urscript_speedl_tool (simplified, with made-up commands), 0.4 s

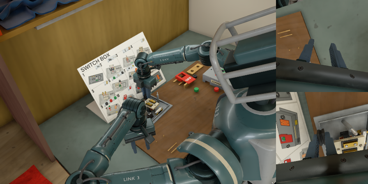R -64 903 1039, 0 100 0, 75 0 -67, 16. L -85 814 639, 0 100 0, -96 0 -28, 39. Base. Camera 957, -8 64 76, 99 12 0

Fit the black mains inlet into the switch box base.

right: speedl(in_tool([-0.002, -0.001, 0.018, 0.00, 0.00, 0.00]), a=5)
right: rq_move(230)
left: speedl(in_tool([0.000, 0.000, 0.000, 0.00, 0.00, 0.00]), a=5)
left: rq_move(165)
set_base([0.000, 0.000, 0.000])
